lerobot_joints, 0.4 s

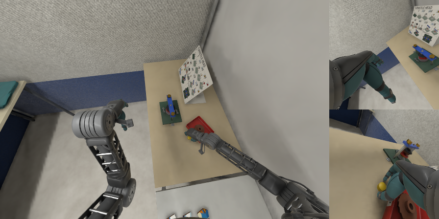R joints -9 47 -33 107 32 -35 2, 381 -220 18, 1 0 -100, 81 58 1, 25, tips 15 19 124, 15 74 125, 6 44 74, -10 40 66. L joints 16 -10 -15 134 -16 -115 3, 451 140 380, 0 0 -100, -100 0 0, 96, tips 15 12 123, 21 -106 124, 4 -106 125, -13 -107 122. Torso joints 552. Base. Head -9 63. Camera 223 -9 846, 45 -7 -89, -15 -99 0
{"right_j1.pos": -8.6, "right_j2.pos": 47.3, "right_j3.pos": -32.9, "right_j4.pos": 107.2, "right_j5.pos": 32.3, "right_j6.pos": -35.3, "right_j7.pos": 1.9, "right_grip.pos": 26, "right_thumb_x.pos": 15.2, "right_thumb_y.pos": 19.2, "right_thumb_z.pos": 124.0, "right_index_x.pos": 14.8, "right_index_y.pos": 74.3, "right_index_z.pos": 125.4, "right_middle_x.pos": 6.4, "right_middle_y.pos": 43.9, "right_middle_z.pos": 74.2, "right_ring_x.pos": -9.9, "right_ring_y.pos": 40.4, "right_ring_z.pos": 65.9, "left_j1.pos": 16.2, "left_j2.pos": -10.1, "left_j3.pos": -14.6, "left_j4.pos": 134.3, "left_j5.pos": -15.9, "left_j6.pos": -115.2, "left_j7.pos": 3.5, "left_grip.pos": 100, "left_thumb_x.pos": 15.1, "left_thumb_y.pos": 12.0, "left_thumb_z.pos": 123.1, "left_index_x.pos": 21.1, "left_index_y.pos": -105.7, "left_index_z.pos": 124.2, "left_middle_x.pos": 4.0, "left_middle_y.pos": -106.2, "left_middle_z.pos": 125.3, "left_ring_x.pos": -12.5, "left_ring_y.pos": -106.9, "left_ring_z.pos": 121.5, "t1.pos": 552.1, "forward.pos": 0.0, "left.pos": 0.0, "turn_left.pos": 0.0, "pan.pos": -8.6, "tilt.pos": 62.9}

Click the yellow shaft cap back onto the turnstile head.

{"right_j1.pos": -8.6, "right_j2.pos": 47.3, "right_j3.pos": -32.9, "right_j4.pos": 107.3, "right_j5.pos": 32.2, "right_j6.pos": -35.5, "right_j7.pos": 2.0, "right_grip.pos": 19, "right_thumb_x.pos": 15.2, "right_thumb_y.pos": 23.2, "right_thumb_z.pos": 124.0, "right_index_x.pos": 14.8, "right_index_y.pos": 69.3, "right_index_z.pos": 125.3, "right_middle_x.pos": 6.1, "right_middle_y.pos": 43.9, "right_middle_z.pos": 73.5, "right_ring_x.pos": -9.9, "right_ring_y.pos": 40.5, "right_ring_z.pos": 65.2, "left_j1.pos": 16.2, "left_j2.pos": -10.1, "left_j3.pos": -14.6, "left_j4.pos": 134.3, "left_j5.pos": -15.9, "left_j6.pos": -115.2, "left_j7.pos": 3.5, "left_grip.pos": 100, "left_thumb_x.pos": 15.1, "left_thumb_y.pos": 12.0, "left_thumb_z.pos": 123.1, "left_index_x.pos": 21.1, "left_index_y.pos": -105.7, "left_index_z.pos": 124.2, "left_middle_x.pos": 4.0, "left_middle_y.pos": -106.2, "left_middle_z.pos": 125.3, "left_ring_x.pos": -12.6, "left_ring_y.pos": -106.9, "left_ring_z.pos": 121.5, "t1.pos": 552.1, "forward.pos": 0.1, "left.pos": 0.0, "turn_left.pos": 0.0, "pan.pos": -8.6, "tilt.pos": 62.8}
